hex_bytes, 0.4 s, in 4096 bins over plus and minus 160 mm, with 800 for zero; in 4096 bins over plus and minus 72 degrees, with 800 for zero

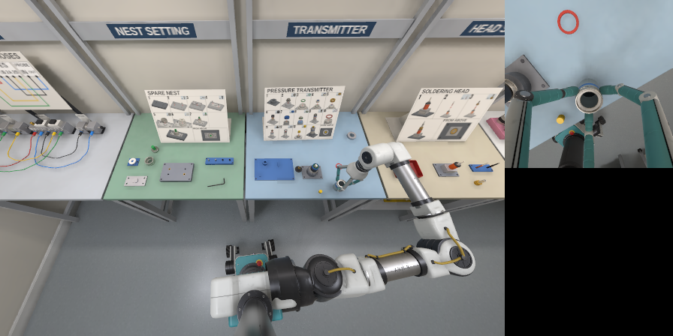R 449 864 337, 0 100 0, 45 0 -89, 39, tips 0 -26 198, 23 14 199, -22 13 199. Base. Camera 1775, -1 89 45, 100 1 0

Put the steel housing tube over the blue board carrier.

7D37A868F7FD7FD64ADCD8007FC80C800800800800800800800800800
